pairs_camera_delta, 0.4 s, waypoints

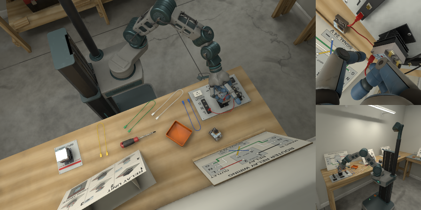R 345 -38 1104, 38 83 41, 88 -46 12, 17, tips 0 -20 158, -24 0 99, 0 16 157, -126 0 136. Base. Camera 1996, -7 -38 -92

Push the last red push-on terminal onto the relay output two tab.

position x=+1 y=+0 z=+0 grip=-13 thumb thumb_x=+0 thumb_y=+11 thumb_z=+0 index index_x=+0 index_y=+0 index_z=+0 middle middle_x=+0 middle_y=-12 middle_z=-5 ring ring_x=+0 ring_y=+0 ring_z=+0 | base forward=+0 left=+0 turn_left=+0.0
